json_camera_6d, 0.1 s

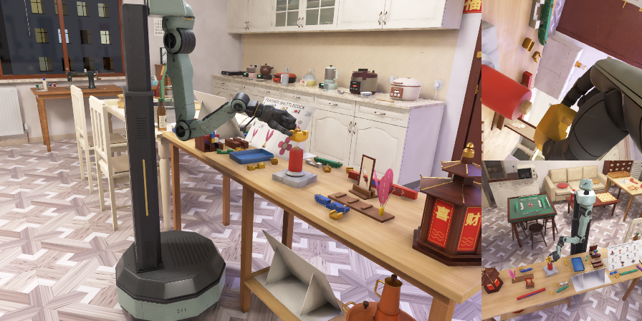R 222 -116 1504, 63 54 -55, 69 -8 72, 32, tips 20 21 148, 20 93 150, 8 52 79, -13 50 69. Base. Camera 556, 2 -95 -31
{"arm": {"position": [0.222, -0.116, 1.504], "rotation": [-0.347, 0.836, 0.424, 0.693, -0.076, 0.717], "gripper": 0.032, "thumb": [0.020, 0.021, 0.148], "index": [0.020, 0.093, 0.150], "middle": [0.008, 0.052, 0.079], "ring": [-0.013, 0.050, 0.069]}, "base": [0.000, 0.000, 0.000]}

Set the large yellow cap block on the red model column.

{"arm": {"position": [0.224, -0.115, 1.503], "rotation": [-0.345, 0.837, 0.424, 0.693, -0.077, 0.717], "gripper": 0.017, "thumb": [0.022, 0.044, 0.144], "index": [0.023, 0.070, 0.146], "middle": [0.008, 0.052, 0.079], "ring": [-0.013, 0.050, 0.070]}, "base": [0.000, 0.000, 0.000]}
